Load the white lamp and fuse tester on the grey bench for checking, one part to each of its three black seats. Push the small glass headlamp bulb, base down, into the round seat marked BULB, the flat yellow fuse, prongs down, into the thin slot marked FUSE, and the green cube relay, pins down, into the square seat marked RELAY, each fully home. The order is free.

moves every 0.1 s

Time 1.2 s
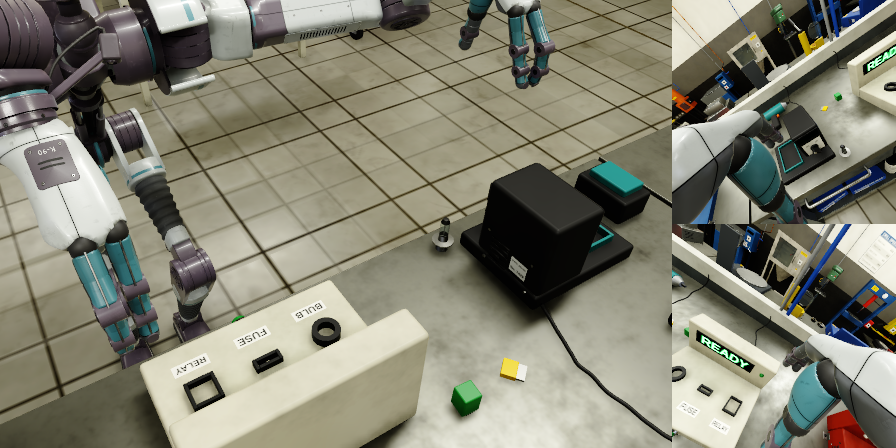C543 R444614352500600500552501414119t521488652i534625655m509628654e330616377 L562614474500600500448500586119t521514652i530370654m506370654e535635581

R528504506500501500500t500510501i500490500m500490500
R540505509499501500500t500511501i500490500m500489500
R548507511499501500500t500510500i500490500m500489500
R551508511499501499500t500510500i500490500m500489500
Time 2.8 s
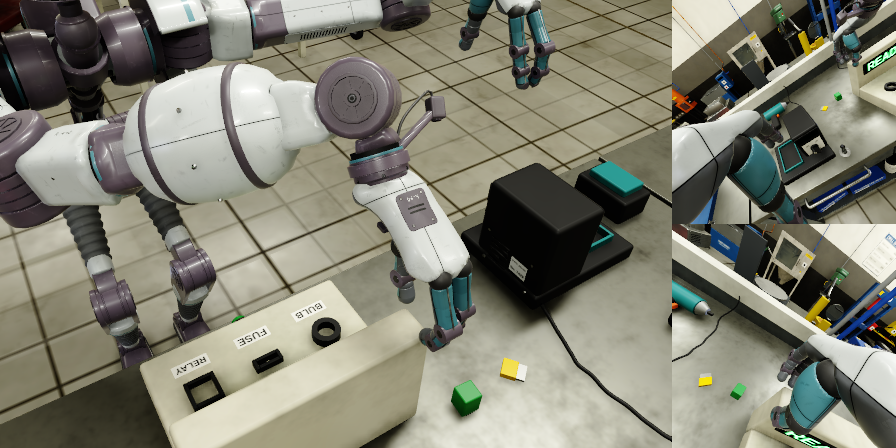C543 R526639362500600498546498411043t522526653i534589654m509590654e401615401 L563615474500600500448500586119t521514652i530370654m506370654e535635581

R539535497498501498500t500498500e531499526 Le500501501
R534537496498501498500t500499500
R527542496498501498500
R521543496
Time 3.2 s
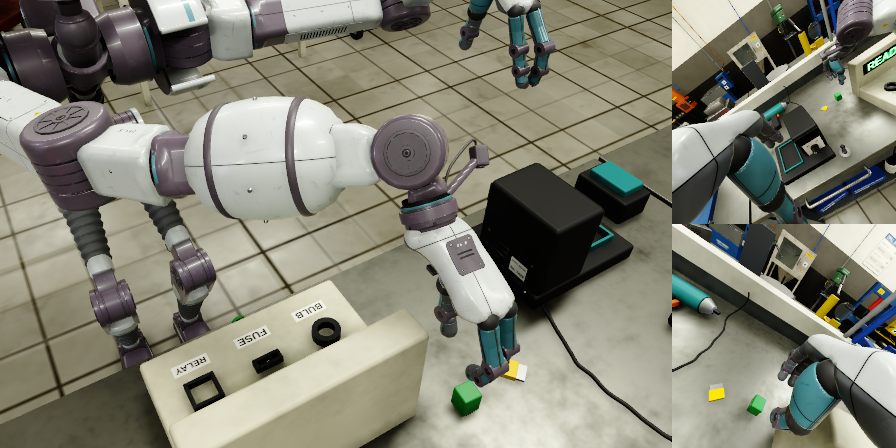C543 R540656361501600496545496411046t521525653i534591655m510591654e414619413 L563615474500600500448500586119t521514652i530370654m506370654e535635581

R512539496499501499500
R506531498499501499500
R502520498
R501512499
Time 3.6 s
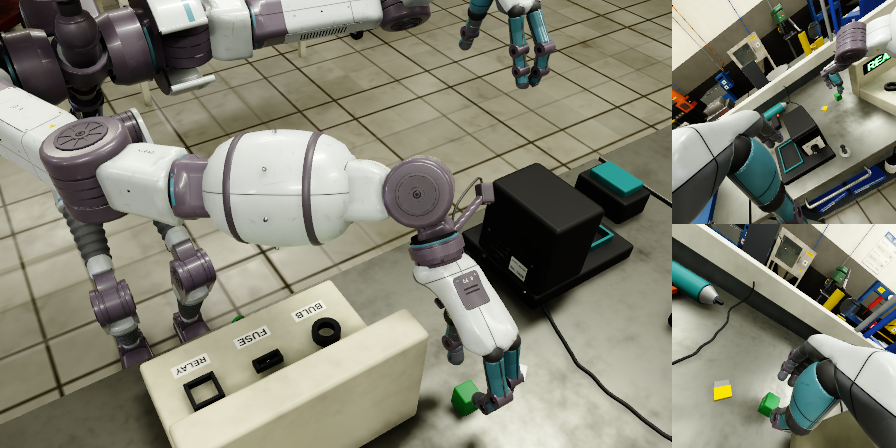C543 R542667360502600496544495410046t521525653i534591655m510591654e417625414 L563614474500600500448500586119t521514652i530370654m506370654e535635581

hold
hold
hold
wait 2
R501507500
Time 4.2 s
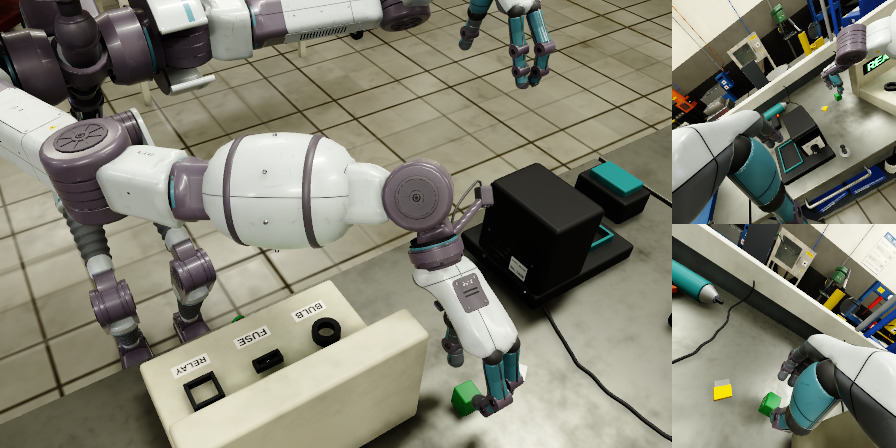C543 R542668360502600495544495410046t521525653i534591655m510591654e417626414 L562615474500600500448500586119t521514652i530370654m506370654e535635581

R501515499500500501500
R501521499
R501521500
R501516500
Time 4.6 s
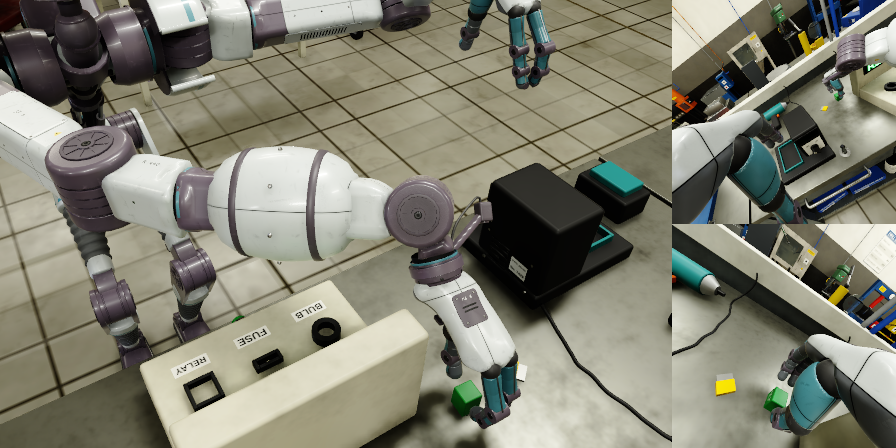C543 R543676360501600495544495410046t521525653i534591655m510591654e418630414 L563615474500600500448500586119t521514652i530370654m506370654e535635581

R500508500
hold
hold
hold
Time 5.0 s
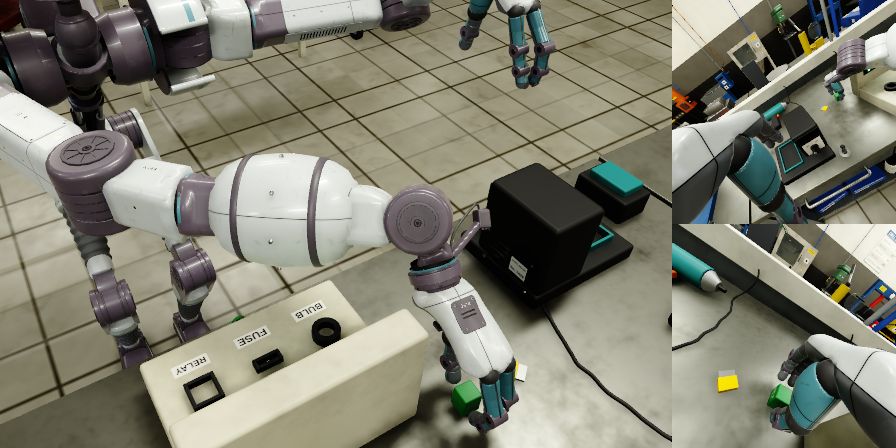C543 R543678360501600495544495410046t521525653i534591655m510591654e418631414 L563615474500600500448500586119t521514652i530370654m506370654e535635581

hold
Rt500504500i500496500m499496500
Rt500505500i500495500m499495500
Rt500505500i500495500m500495500
Rt500504500i500495500m500495500
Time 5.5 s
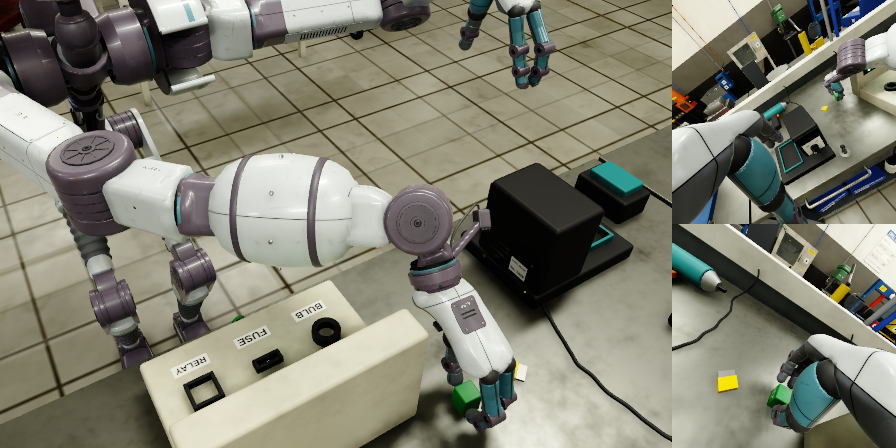C543 R543678360501600495544495410036t522530653i534586655m509586654e418631414 L563615474500600500448500586119t521514652i530370654m506370654e535635581

Rt500504500i500495500m500495500
Rt500504500i500495500m500495500
Rt500504500i500495500m500495500
Rt500504500i500495500m500495500
